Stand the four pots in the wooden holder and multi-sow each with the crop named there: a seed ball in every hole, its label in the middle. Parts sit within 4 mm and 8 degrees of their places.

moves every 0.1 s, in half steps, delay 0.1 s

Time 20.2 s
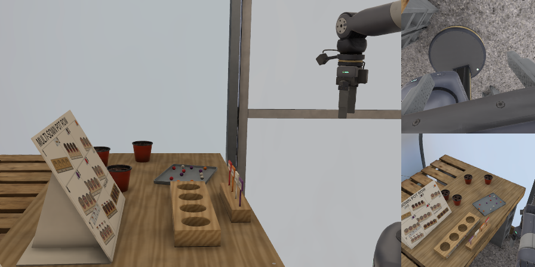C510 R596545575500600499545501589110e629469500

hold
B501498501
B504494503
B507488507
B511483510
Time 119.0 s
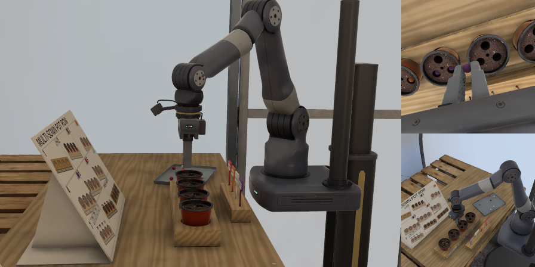C510 R492581557500600501491499600012e540481612

R502558435
R501558463
R502546489
R502524501
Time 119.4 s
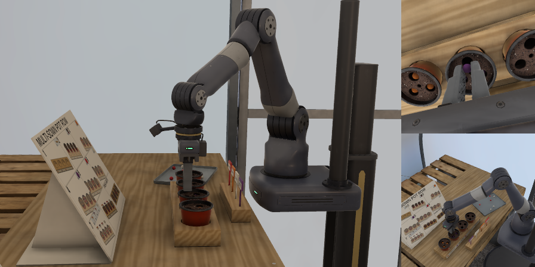C510 R492592548500600500492500600012e536486604

R500506503
hold
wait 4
R502498504
hold
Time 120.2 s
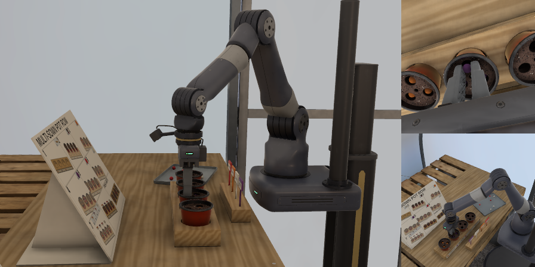C510 R492594548500600500492500600012e536487603

hold
hold
R502498501500500500508
hold
hold
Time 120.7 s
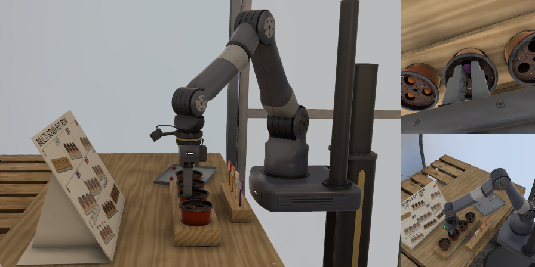C510 R492594548500600500492500600018e536487603

hold
R500486503
R499464507
R499446526
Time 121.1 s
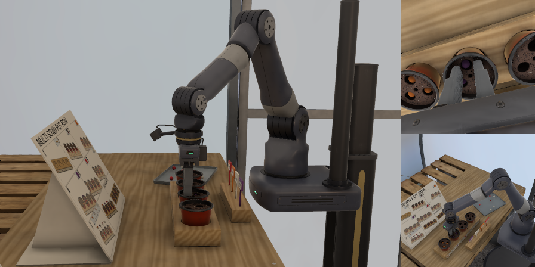C510 R492591548500600500492500600020e537486605

R496440555
R494446580
R490458596
R491470601
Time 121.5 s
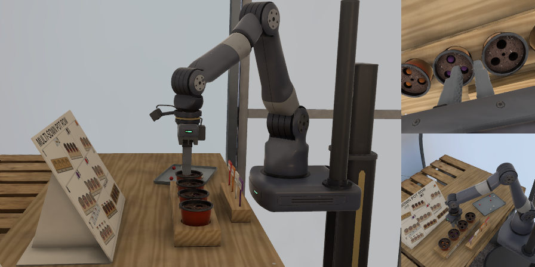C510 R491580561500600499492501600020e542478617

R491480604
R491486604503502500500
R490492606
R490496608500502500500
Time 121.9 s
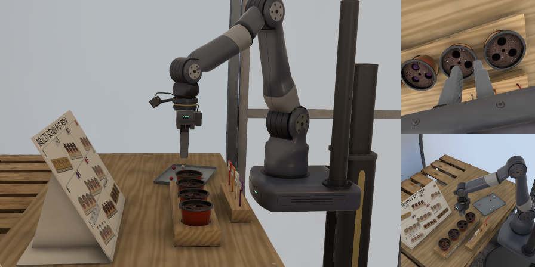C510 R488576584500600500493500600020e547473629

R491498607
R490502606
R488506607
R488508607503502500500
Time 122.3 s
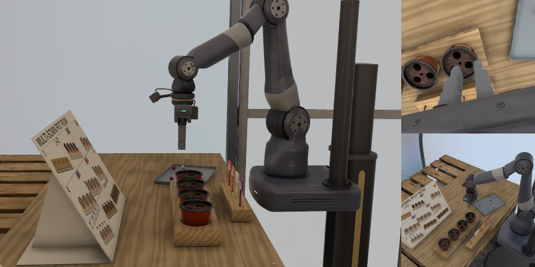C510 R485576607500600499494501600020e550471638

R490510608
R490514606
R490518606
R488522604502502501500
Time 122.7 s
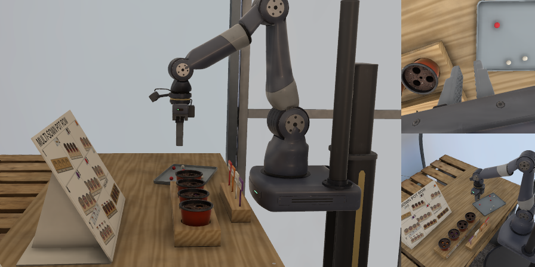C510 R483579630500600499495501600020e550471643

R490524606
R489528603
R489534603503502500500
R489540600
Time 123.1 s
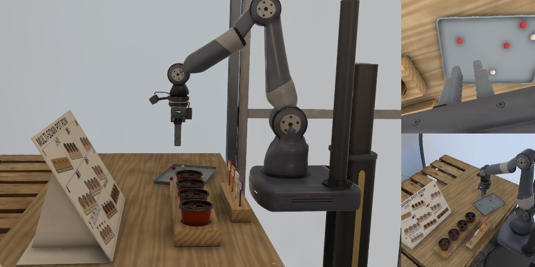C510 R480584652500600499496501600020e544473649

R490546596
R491556588
R492564573
R492564554
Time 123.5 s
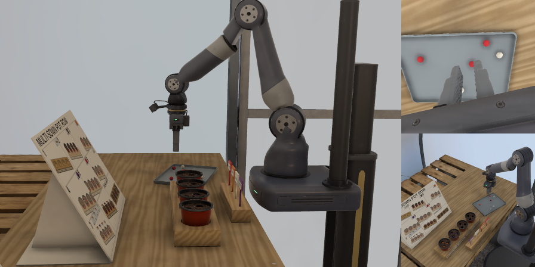C510 R478595672500600499497501600020e534477657

R496554531
R499536513
hold
hold
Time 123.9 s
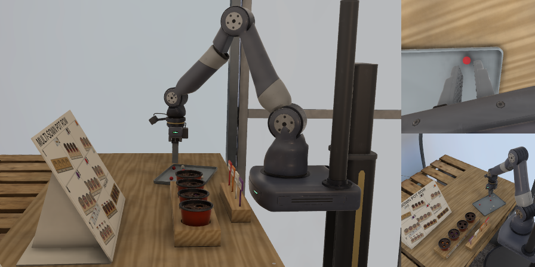C510 R477605678500600499496501600020e527481661

hold
hold
R500500500
R500500497
hold
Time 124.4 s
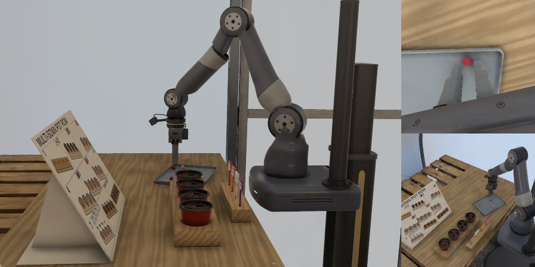C510 R477605678500600500496500600020e528481661

hold
hold
R503512500
R503524500
R501526498
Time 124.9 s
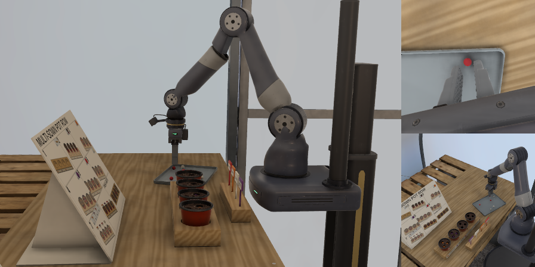C510 R477607677500600500496500600020e526482661

R500520500
hold
hold
hold
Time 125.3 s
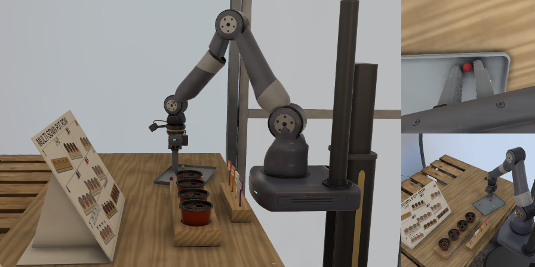C510 R477611677500600500496500600020e524483662

R501500498500500500489
hold
hold
hold
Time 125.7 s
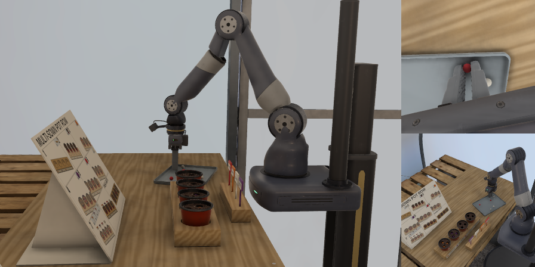C510 R477611677500600500496500600011e524483662

R500486500
R501462498
R503440481
R506426457
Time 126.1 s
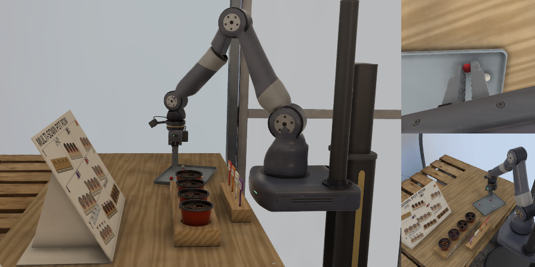C510 R477605677500600500497500600011e526482661

R509426436
R510436419
R510448407500498500500
R511454400
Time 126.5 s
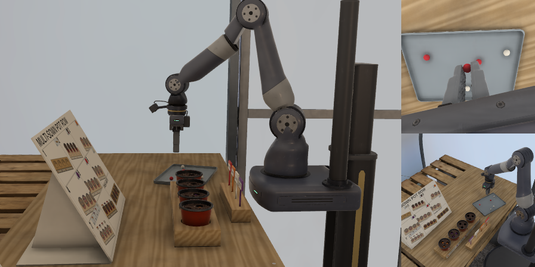C510 R479589658500600501496499600011e542474650

R511462400
R511468400498498499500
R511474397
R510478394497498500500
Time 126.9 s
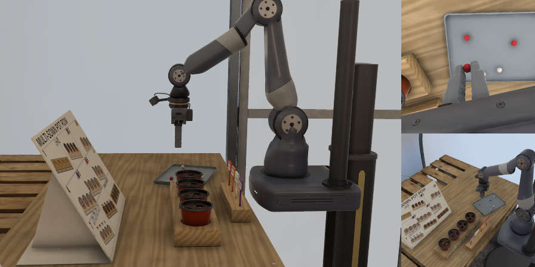C510 R482581636500600501495499600011e549471643

R512482393
R510486394
R510490392498498499500
R512494390
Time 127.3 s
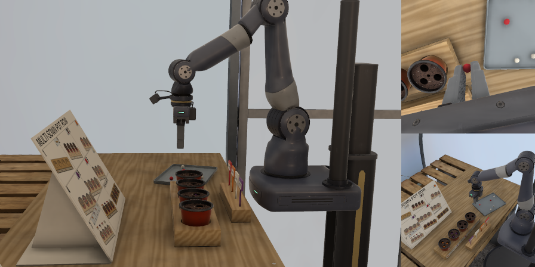C510 R485578613500600501494499600011e550472638

R512498393497498500500
R510504392
R509512393
R510522394498498499500
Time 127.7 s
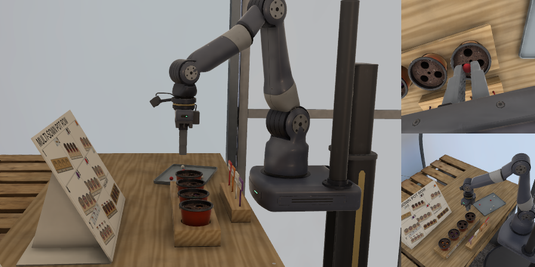C510 R488579589500600501493499600011e546474629

R510536407
R508554422
R505560449
R502552480
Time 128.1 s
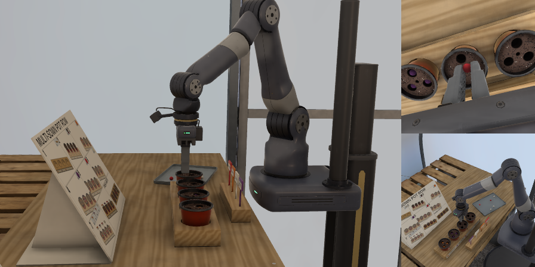C510 R490589572500600501492499600011e539479617

R500534497
R500514503
hold
hold
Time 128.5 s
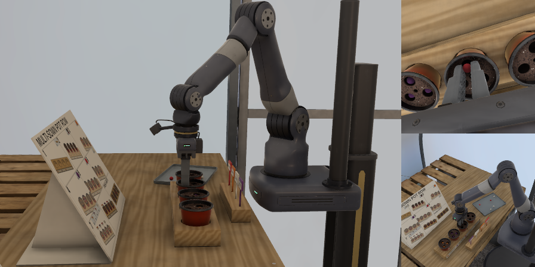C510 R490594572500600500492500600011e537480615

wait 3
R500498503
hold
hold
R500498503500500500509
hold
hold
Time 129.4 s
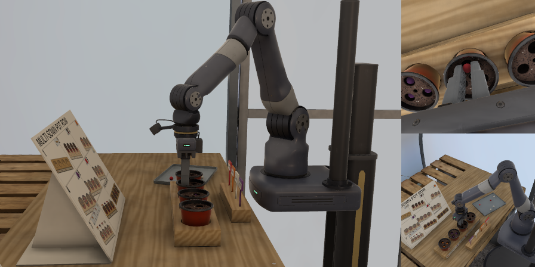C510 R490594572500600500492500600018e537480616

hold
R503496503
R502476507
R501456514
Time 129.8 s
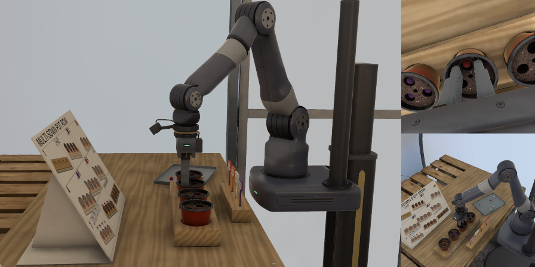C510 R490593572500600500492500600020e537480616

R498446541
R499446571
R499458592500498500500
R496472601
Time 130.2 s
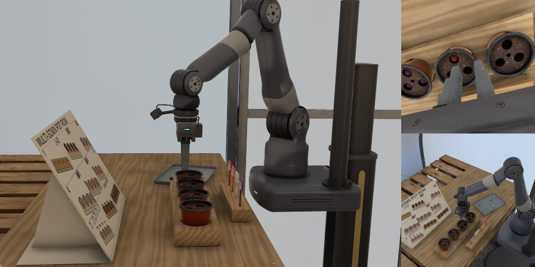C510 R489582583500600500492500600020e545474627

R497484606
R497494606
R495500608502498501500
R495504608
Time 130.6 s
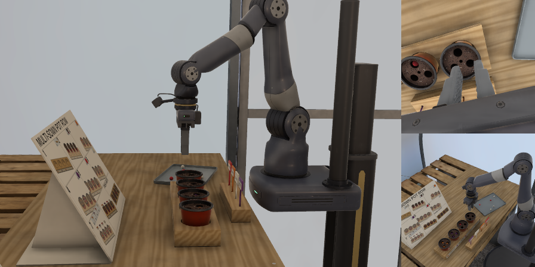C510 R488579605500600499491501600020e551471637

R497510609
R497514606
R497518606503498500500
R497522604
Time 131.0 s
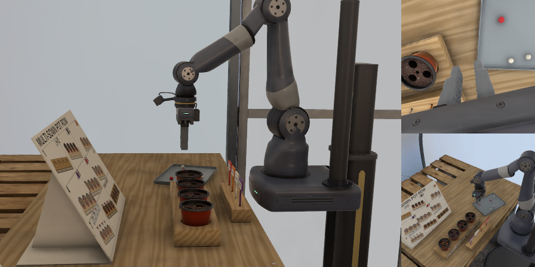C510 R487581629500600499490501599020e552471643

R497528604
R495534602
R495542600502498501500
R497550594
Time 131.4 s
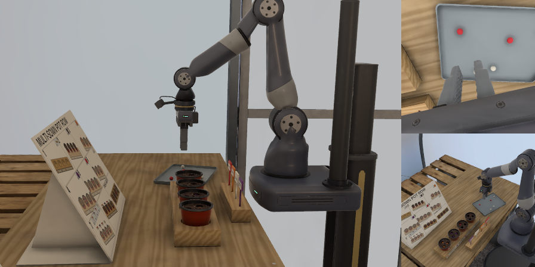C510 R486588651500600499489501599020e546472648

R498560584501498498500
R497566567
R497560543
R500544518
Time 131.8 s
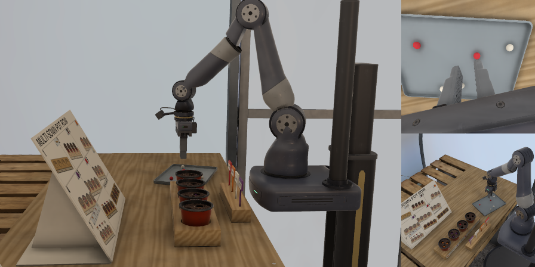C510 R485601667500600499488501599020e535477655

R500526506
hold
hold
hold
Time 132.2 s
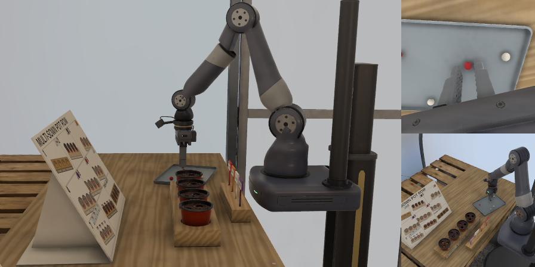C510 R484605668500600500488500599020e532478656

hold
hold
R501500498
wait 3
R500512500
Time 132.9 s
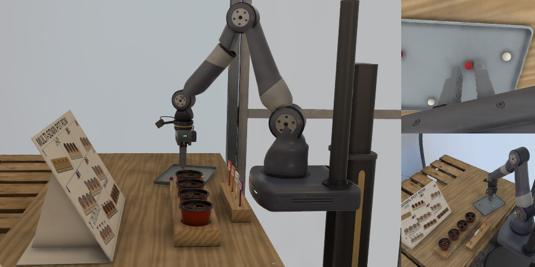C510 R485605668500600500488500599020e532478656

R501522498
R503524500
R502520501
R499512502
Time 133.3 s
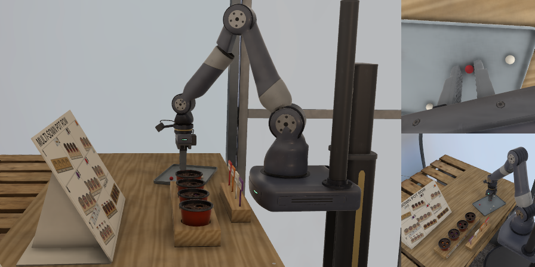C510 R485610668500600500488500599020e528480657

hold
hold
R503498500502500501489
hold
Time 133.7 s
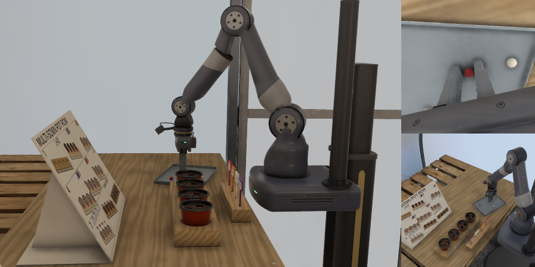C510 R485611668500600500488500599016e528480657

R500500500
hold
R500496500
R501476498500500500497
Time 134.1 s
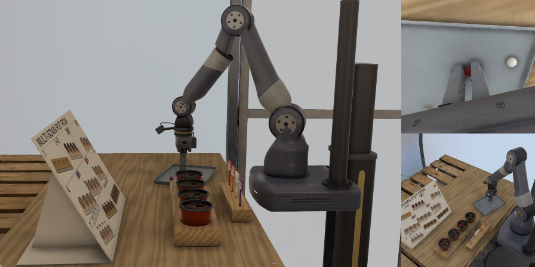C510 R485610668500600500488500599012e528480657

R502452491500498500500
R505430470500492500500
R507424447500486500500
R508430427498476499500
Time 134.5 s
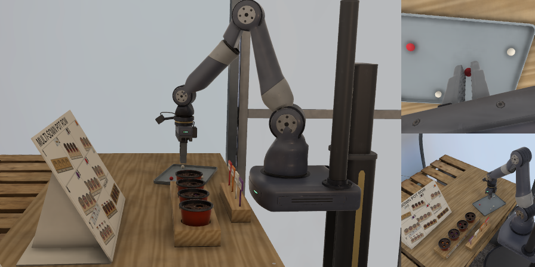C510 R485597661500600501482499598012e540474651

R509442414498468499500
R510450404500466500500
R512460401500466500500
R512466399498464499500
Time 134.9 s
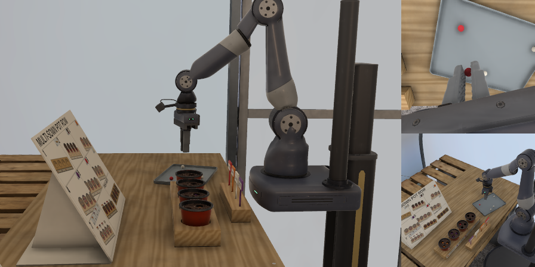C510 R488586641500600501459499591012e551471644

R510472394498464499500
R510478394497464500500
R512482393497464500500
R510486394498466499500
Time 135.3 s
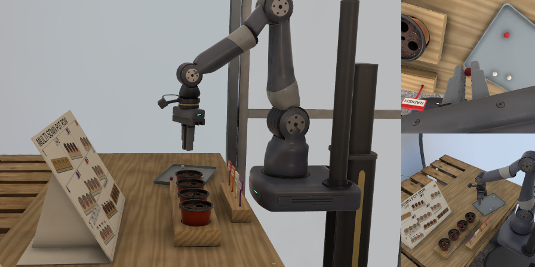C510 R490580619499600501436499577012e554470640

R510492392498464499500
R510498392498464499500
R512504393498464499500
R512514396497466500500
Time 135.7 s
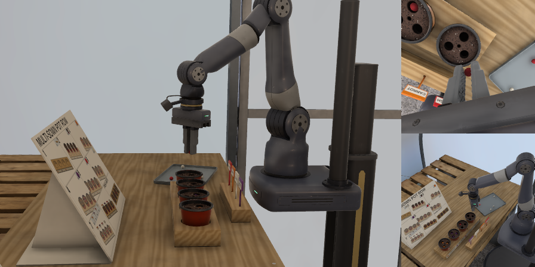C510 R493579595500600501417500556012e551472633

R511526400497472500500
R509544414498480499500
R506556439498490499500
R502552470499496502500
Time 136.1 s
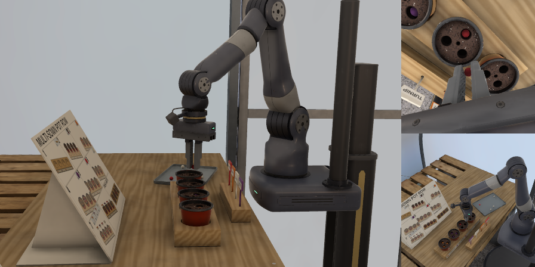C510 R495588577500600501410500543012e544476621

R501540493
R502522501
hold
hold
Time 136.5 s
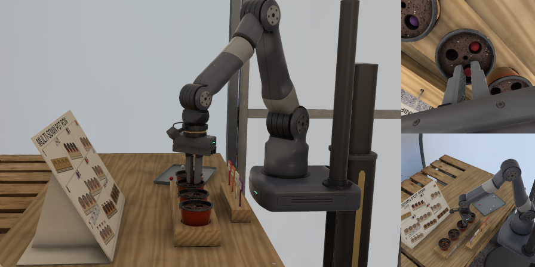C510 R496594575500600500409499542012e541478618

hold
hold
hold
R499498504
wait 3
